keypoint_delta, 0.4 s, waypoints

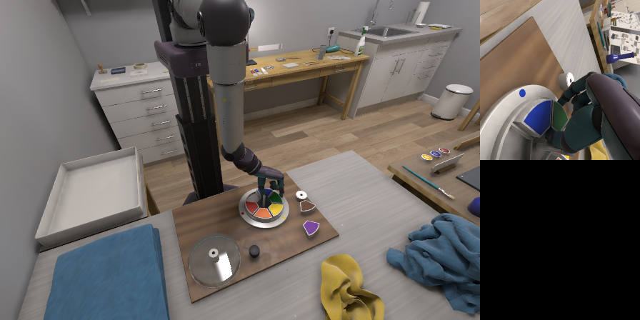R 103 594 502, 18 88 -43, 93 -1 38, 24, tips 15 20 124, 15 73 126, 6 45 62, -10 42 56, -22 41 51. Base. Camera 638, -2 64 77, 100 3 0

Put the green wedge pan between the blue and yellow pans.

R499464499496502498509500503t500493500i500507500m500499504r500500503l500500502 B500500500
